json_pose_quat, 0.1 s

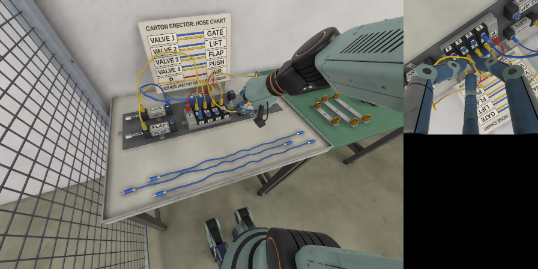R 375 -35 217, 52 26 -82, 66 49 57, 16, tips 0 -16 147, 14 8 147, -14 8 147. Base. Head -17 53. Camera 52 188 553, 58 -18 -80, -29 -96 0
{"arm": {"position": [0.375, -0.035, 0.217], "rotation": [0.179, 0.440, 0.845, 0.245], "gripper": 0.016, "thumb": [0.000, -0.016, 0.147], "index": [0.014, 0.008, 0.147], "middle": [-0.014, 0.008, 0.147]}, "base": [0.000, 0.000, 0.000], "head": [-0.297, 0.923]}

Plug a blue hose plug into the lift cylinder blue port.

{"arm": {"position": [0.335, -0.064, 0.216], "rotation": [0.200, 0.405, 0.881, 0.143], "middle": [-0.014, 0.008, 0.146]}}
